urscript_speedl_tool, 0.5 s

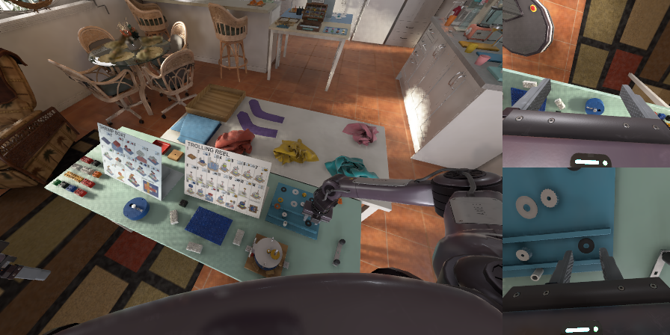R 275 798 308, 0 100 0, 93 0 -37, 41. L -559 496 68, 0 100 0, -98 0 20, 110. Base. Camera 852, 0 79 61, 100 0 0

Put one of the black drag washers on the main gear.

speedl(in_tool([0.002, 0.001, 0.064, 0.00, 0.00, 0.00]), a=5) # right
rq_move(160) # right
speedl(in_tool([-0.001, 0.000, 0.000, 0.00, 0.00, 0.00]), a=5) # left
rq_move(0) # left
set_base([0.000, 0.000, 0.000])
